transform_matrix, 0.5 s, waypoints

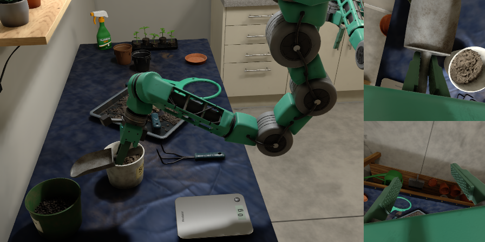R 378 -429 268, 7 7 -99, -100 2 -7, 104. L 239 628 185, 6 42 -90, 89 -42 -14, 17. Base. Camera -627 980 913, 70 -47 -54, -56 -83 -2
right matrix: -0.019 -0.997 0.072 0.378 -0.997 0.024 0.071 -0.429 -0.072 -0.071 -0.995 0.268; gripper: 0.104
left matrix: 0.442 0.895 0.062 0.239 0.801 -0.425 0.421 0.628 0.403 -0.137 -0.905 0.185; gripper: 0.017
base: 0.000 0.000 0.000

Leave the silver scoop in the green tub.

left matrix: 0.352 0.936 0.030 0.236 0.835 -0.328 0.442 0.638 0.423 -0.131 -0.896 0.183; gripper: 0.000
base: 0.000 0.000 -0.001
